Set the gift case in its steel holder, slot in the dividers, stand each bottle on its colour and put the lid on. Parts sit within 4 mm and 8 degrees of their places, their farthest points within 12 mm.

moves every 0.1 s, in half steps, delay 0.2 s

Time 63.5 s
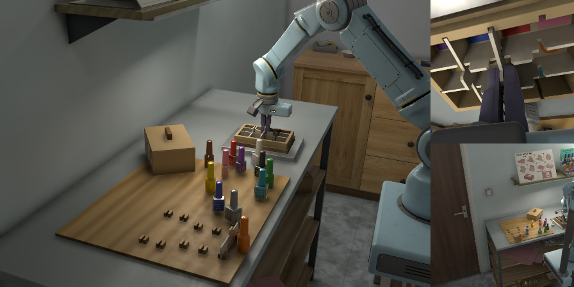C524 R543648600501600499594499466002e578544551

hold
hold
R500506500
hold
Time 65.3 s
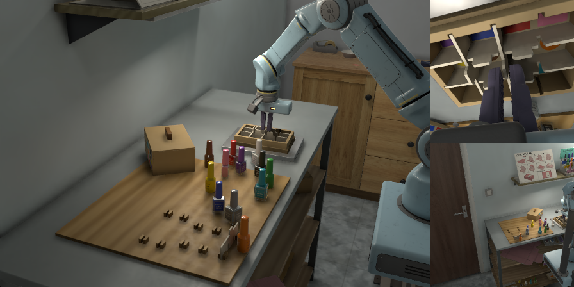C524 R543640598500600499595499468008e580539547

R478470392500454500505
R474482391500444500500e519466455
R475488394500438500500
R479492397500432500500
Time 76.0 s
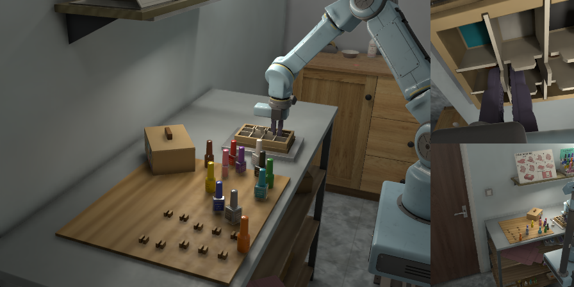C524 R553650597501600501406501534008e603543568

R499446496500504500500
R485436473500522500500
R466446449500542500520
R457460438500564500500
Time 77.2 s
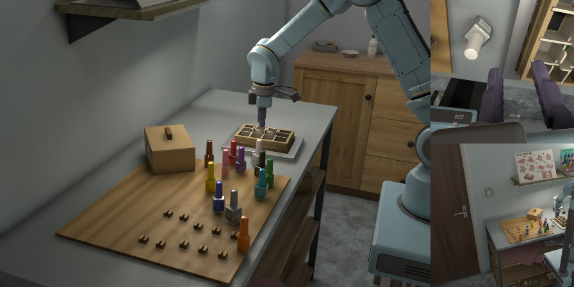C524 R535631570501600500523500597028e590529541

R466492451500596500500
R463494446500596500500e473500453
R462494444500594500500e473502453
R460498443500584500500
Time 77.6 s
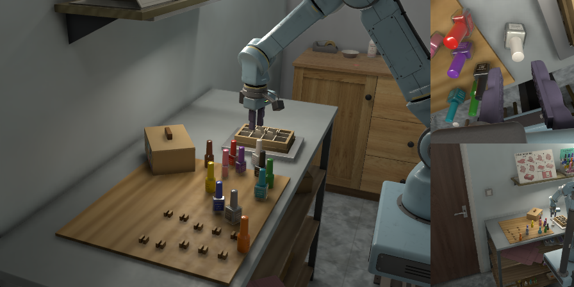C524 R528630559501600500582499557028e584528530

R460504443500570500500
R469516454500546500500
R479522469500526500500
R489516487
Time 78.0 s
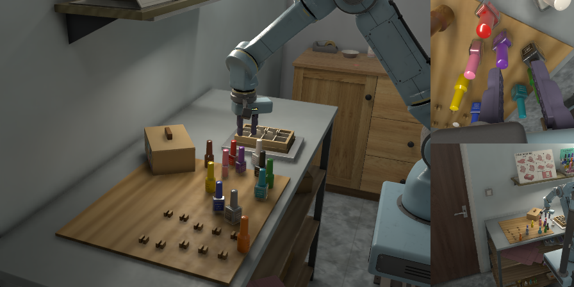C524 R520632548501600500599499516028e578530521

hold
R502500501500500500500
hold
R500502500
R498514501
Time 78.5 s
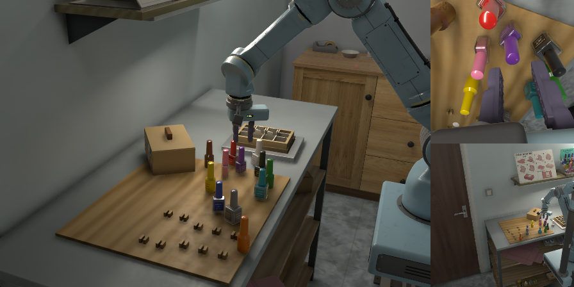C524 R520633547501600500599499513028e576531520

R498528501
R502542501
R504546501
R506536502
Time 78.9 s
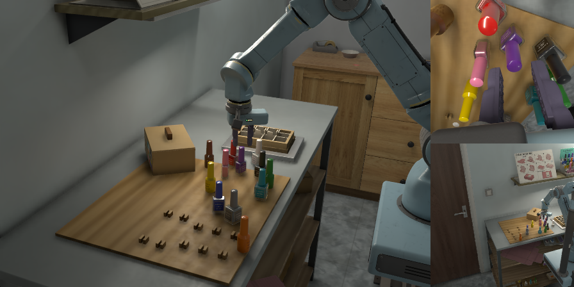C524 R520640547501600500599499513028e573533521

R504522501
R504510501
R502504501
hold
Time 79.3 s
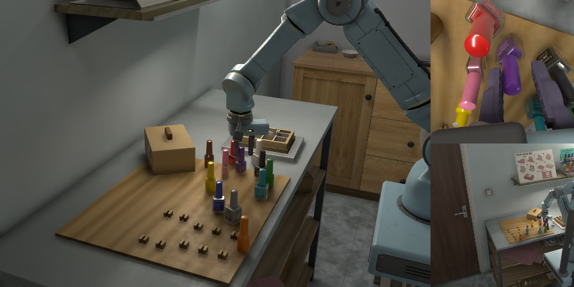C524 R520644548500600500599500513028e571535522

R500500500500500500472
R500500500
hold
hold
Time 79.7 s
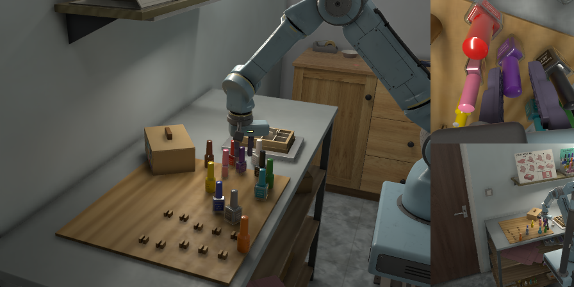C524 R520644548501600500599499513016e571535522

hold
hold
R500470500
R500438500
R500406500
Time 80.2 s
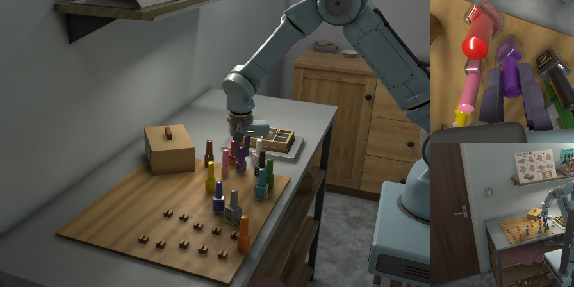C524 R520644548501600500599499513016e572534521

R500392506500496500500
R506402533500484500500
R514428562500468500500
R517464581498446499500
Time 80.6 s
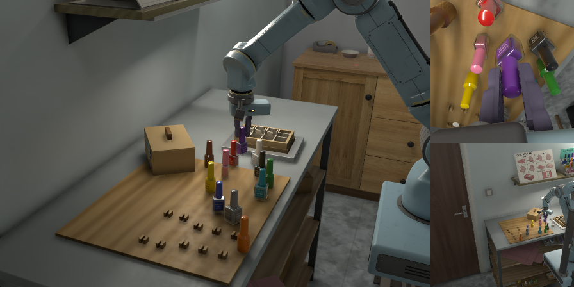C524 R521621550500600501598500518016e582527519

R518484586500428500500
R516498583500418500500
R516504579500412500500
R516508577500410500500
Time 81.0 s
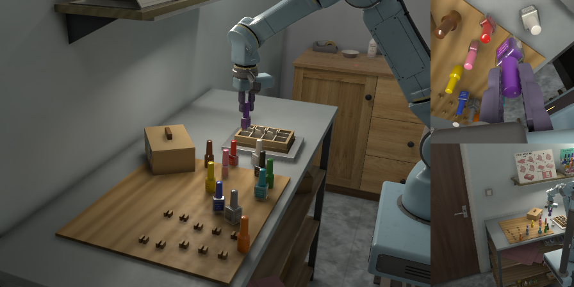C524 R525616568501600500578499563016e585528530

R517508573500410500500
R517510573500408500500
R517514575499410502500
R516516577499414502500
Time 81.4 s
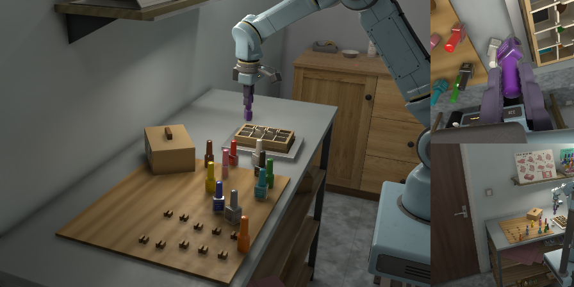C524 R528618582501600500529500596016e588532543

R517518581502418501500
R517524581502428501500
R518530578500440500500
R515534560500462500500
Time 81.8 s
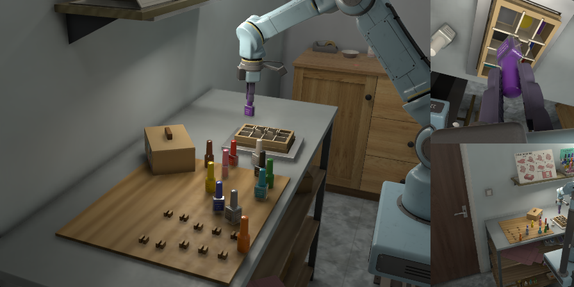C524 R531621599501600500468500595016e590539556

R508532538500480500500
R502520515
R501506504
hold
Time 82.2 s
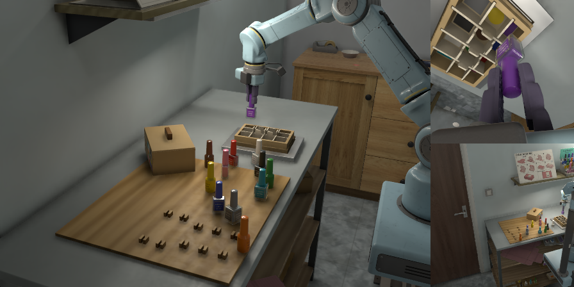C524 R533629611501600500445501583016e591546563

R500498500
R500502500
R498508499499502502500
R498516499499504502500
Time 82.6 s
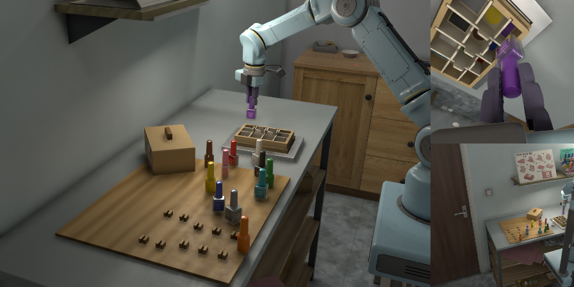C524 R534628611501600500445500583016e591546563

R500526500
R500532500
R500536500
R500538500
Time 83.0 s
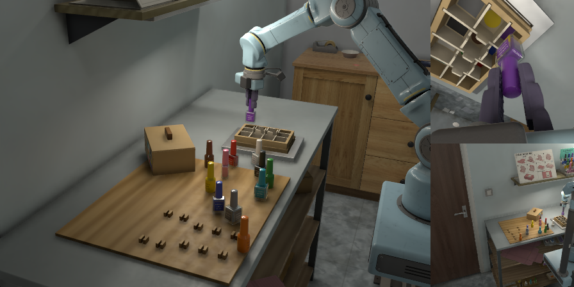C524 R533634611500600500446500584016e590548565

R501536498
R500530500
R500518500
R500512500
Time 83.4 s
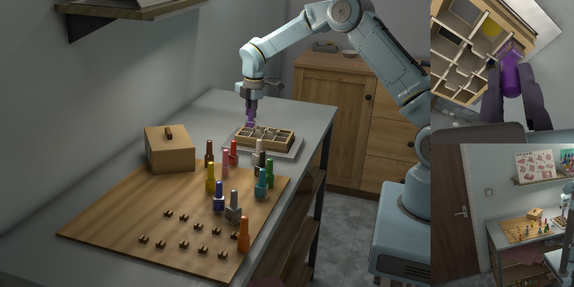C524 R533641610500600500446500584016e588551567

hold
hold
hold
R500502500500500500510
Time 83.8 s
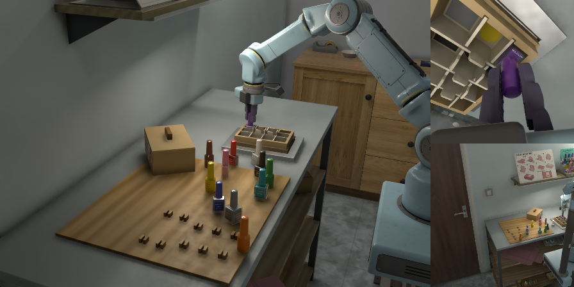C524 R533643611500600500446500584016e588551567

R500502500500500500507
R500500500
hold
hold
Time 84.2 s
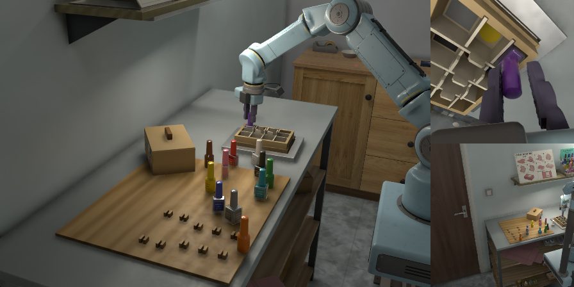C524 R533643611500600500446500584023e588551567

hold
R501466498
R500432494
R495430472500502500500
R486452444500504500500
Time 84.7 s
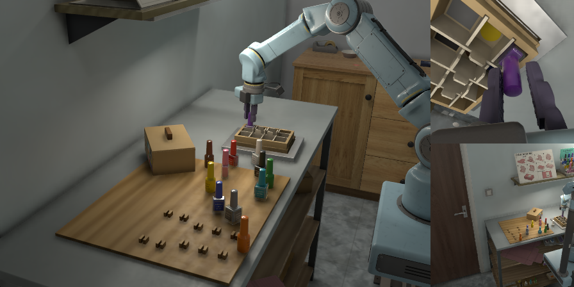C524 R533638610500600500446500584023e590548565

R477470411500508500500
R473478387500512500505
R470488376501516498500e490460439
R470494376501518498500
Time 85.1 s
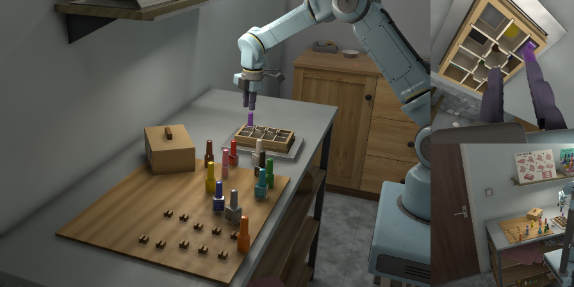C524 R530628596500600500450500587023e589538554

R471498378500520500500
R472498376498522499500
R472498376498524499500
R471498378500524500500
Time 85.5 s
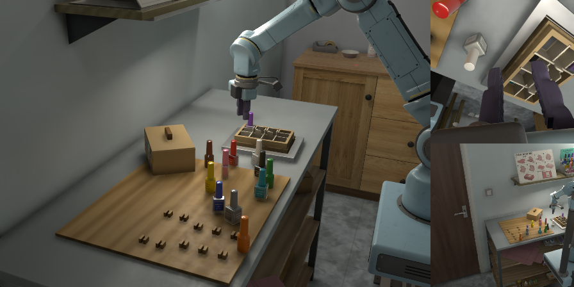C524 R524627569500600501463499593028e586532540

R469498377500524500500
R469500377500524500500
R469500377500524500500
R470500374500522500500
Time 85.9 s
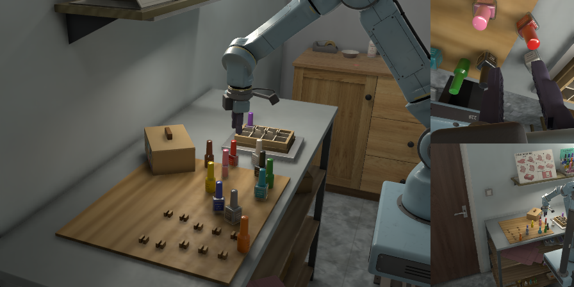C524 R518627542500600501480500598028e581529527

R471502378498520499500
R471506380498518499500
R472512384500514500500
R476518392500510500500
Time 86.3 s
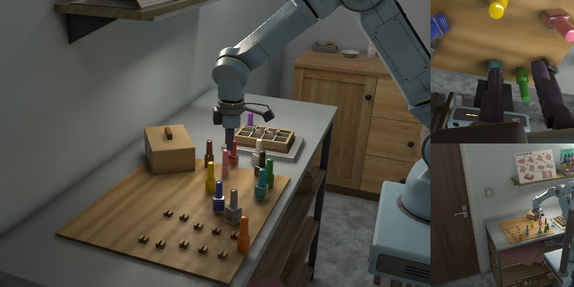C524 R511627516500600500497500600028e576529513

R482524422500506500500
R487528455500504500500
R495518480
hold
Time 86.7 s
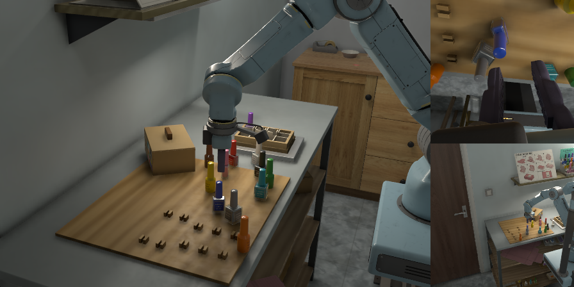C524 R507631496501600501503499600028e570533505

hold
hold
R500514500
R500528500
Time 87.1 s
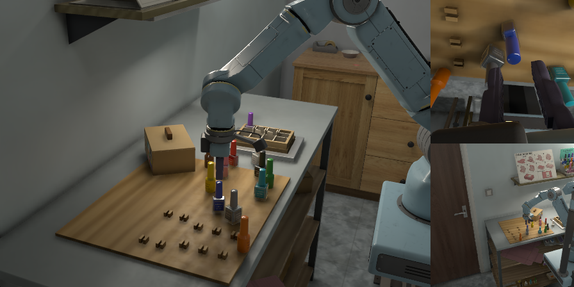C524 R506633495500600501504499600028e570533504

R499542502
R499546504
R500538506
R500522506
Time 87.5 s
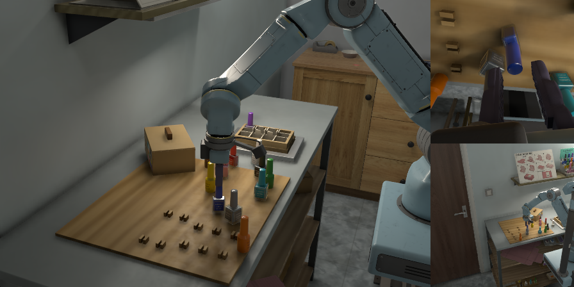C524 R506641495501600501504499600028e566537505

R501510504
hold
R500500500
R500498500500500500472
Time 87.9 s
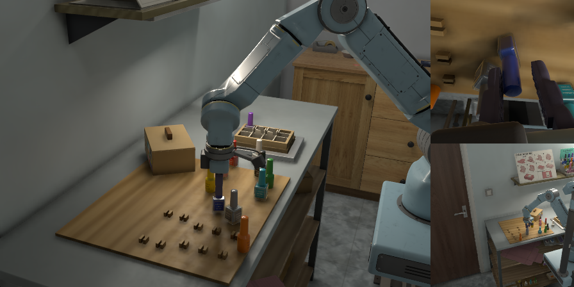C524 R506644496501600500504500600028e565538505

hold
hold
hold
hold
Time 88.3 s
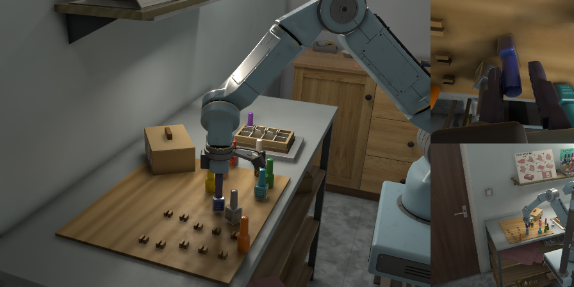C524 R506644496501600500504500600017e565538505

hold
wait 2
R501470502
R504440509
R511414534500502500500
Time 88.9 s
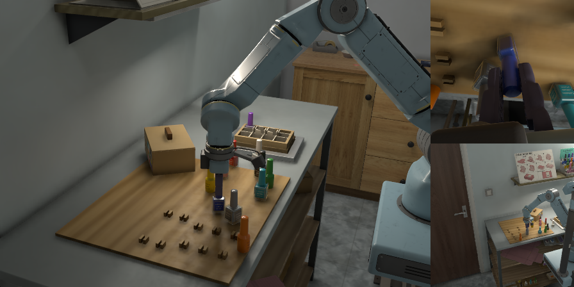C524 R506643496501600500504500600016e566537505

R518408563500504500500
R526420592500506500500
R534442609500508500500
R537464616500510500500
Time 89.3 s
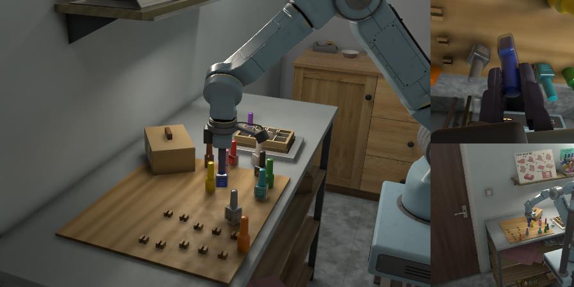C524 R509625505500600501506499600016e577528510

R537474620500512500500
R538482625500514500500
R538488625500514500500
R539490623500516500500
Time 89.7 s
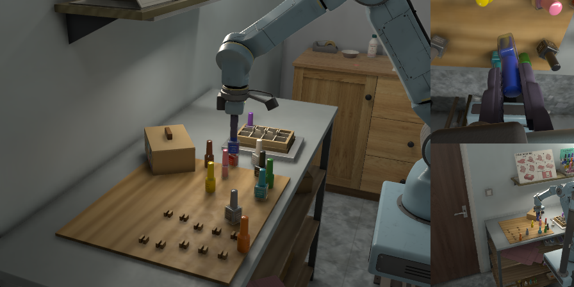C524 R518618534500600500515500599016e586524520

R539490623500516500500
R539492623500516500500
R538492625502516501500
R538494625502516501500
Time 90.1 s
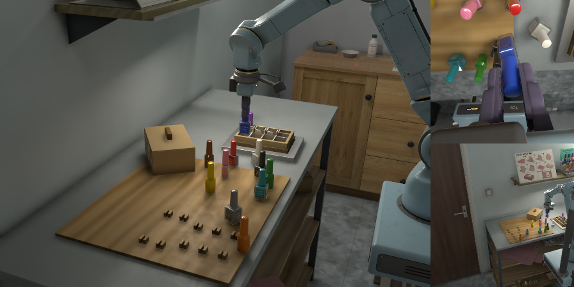C524 R527616560500600500527500596016e590525529

R537498622501514498500
R539504623501512498500
R537516620500510500500
R534536609500508500500e504538569
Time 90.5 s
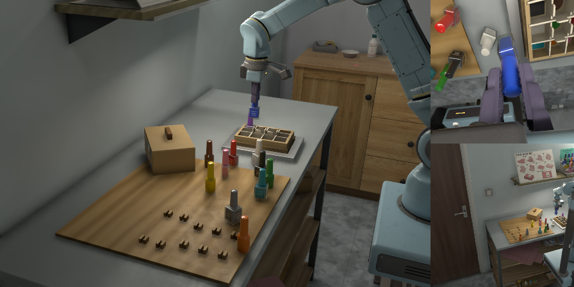C524 R535615587501600500537500593016e591529541

R528554593500506500500
R518556557
R506546522
R501526504
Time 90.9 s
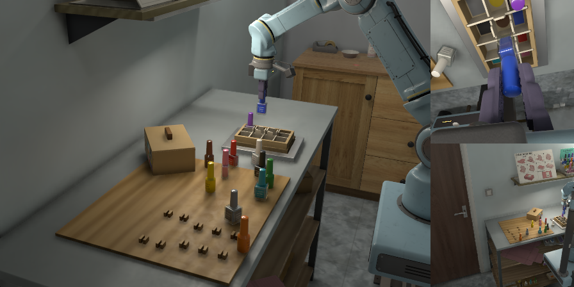C524 R541625607501600499541500591016e590538554

hold
R500500500
hold
hold
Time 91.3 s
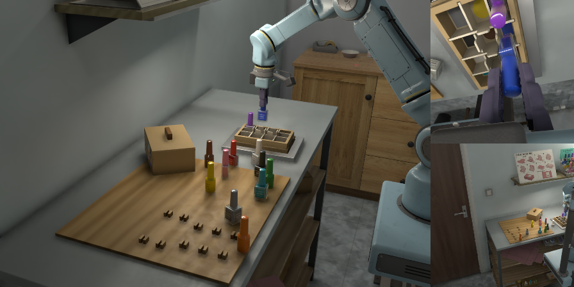C524 R541628607501600500541500591016e590539556

hold
R501508498502502501500
R499518498502504499500
R498528499
R499532502
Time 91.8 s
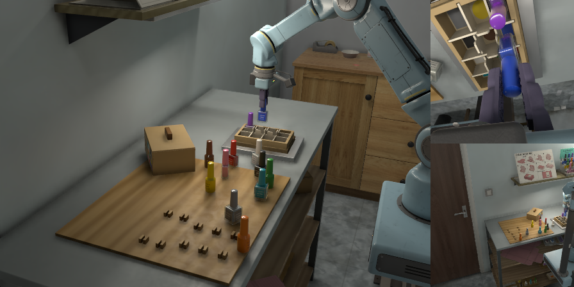C524 R541631607501600501543499591016e589540556

R502536501
R500536500
R500536500
R500528500
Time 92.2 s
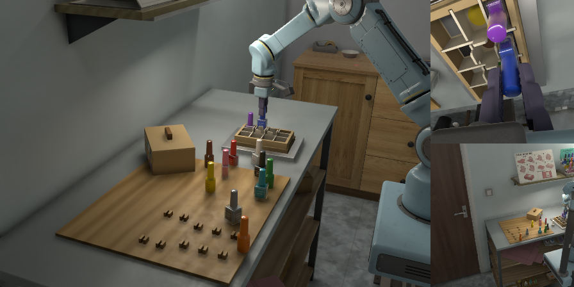C524 R541638607501600501542499591016e587543558

R502520499
R500512500
R500504500
hold
